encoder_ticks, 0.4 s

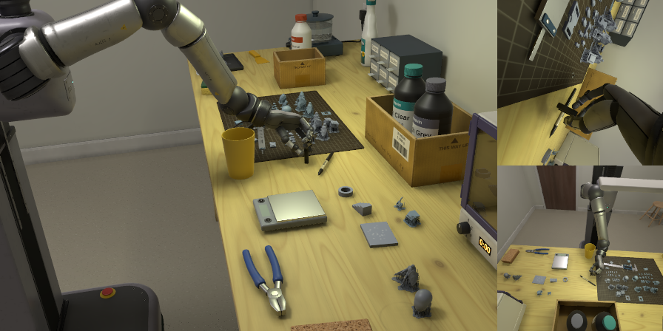R joints 113 -7 15 85 46 47 -99, 636 -106 776, 40 -71 -58, 87 50 0, 9, tips 16 23 105, 19 53 105, 3 37 97, -8 32 89. Torso joints 673. Camera 369 -1195 1307, 11 89 -45, 99 -15 -7
3334,1970,2223,3019,2571,2582,921,9,16,23,105,19,53,105,3,37,97,-8,32,89,673

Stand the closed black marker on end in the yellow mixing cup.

3334,1970,2223,3019,2571,2583,921,1,16,30,105,18,48,105,4,37,97,-8,32,89,673
